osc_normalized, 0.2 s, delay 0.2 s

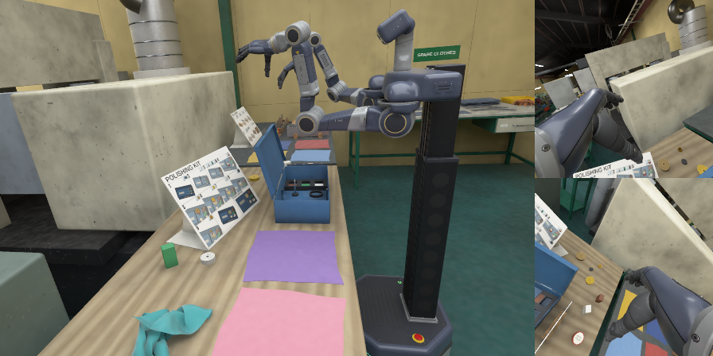R 482 -345 486, 0 0 -100, 100 0 0, 96, tips 15 -12 123, 21 106 124, 4 106 125, -13 107 122, -28 104 102. L 579 49 596, 44 -48 -76, -83 10 -55, 96, tips 15 12 123, 21 -106 124, 4 -106 125, -13 -107 122, -28 -104 102. Base. Camera 310 1266 603, 19 -92 -35, -98 -18 -8

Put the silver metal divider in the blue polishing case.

[0.000, 0.000, 0.000, 0.000, 0.000, 0.000, -1.00, 0.000, 0.000, 0.000, 0.000, 0.000, 0.000, 0.000, 0.000, 0.000, 0.000, 0.000, 0.000, 0.000, 0.000, 0.000, 0.001, 0.220, 0.036, 0.102, -0.144, 0.103, -1.00, 0.000, 0.000, 0.000, 0.000, 0.000, 0.000, 0.000, 0.000, 0.000, 0.000, 0.000, 0.000, 0.000, 0.000, 0.000, 0.000, 0.000, 0.000]
